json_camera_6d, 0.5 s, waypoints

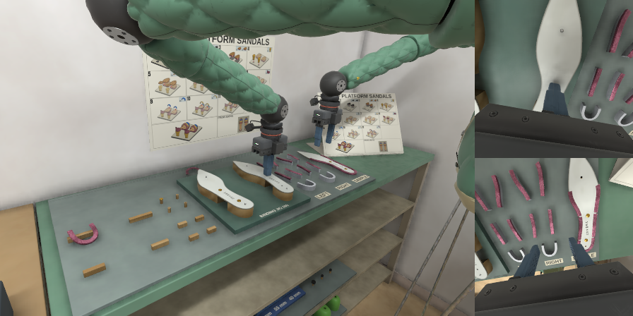R 320 -62 1020, -5 93 37, 79 -19 58, 58. L 99 45 898, -4 92 38, 80 -20 57, 0. Camera 441, 4 -93 -37
{"right": {"position": [0.320, -0.062, 1.020], "rotation": [-0.606, -0.320, 0.729, 0.795, -0.190, 0.577], "gripper": 0.058}, "left": {"position": [0.099, 0.045, 0.898], "rotation": [-0.598, -0.327, 0.732, 0.800, -0.196, 0.567], "gripper": 0.000}}

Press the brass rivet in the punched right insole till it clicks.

{"right": {"position": [0.320, -0.062, 1.021], "rotation": [-0.606, -0.319, 0.729, 0.794, -0.190, 0.577], "gripper": 0.058}, "left": {"position": [0.097, 0.045, 0.898], "rotation": [-0.600, -0.323, 0.732, 0.799, -0.199, 0.568], "gripper": 0.000}}
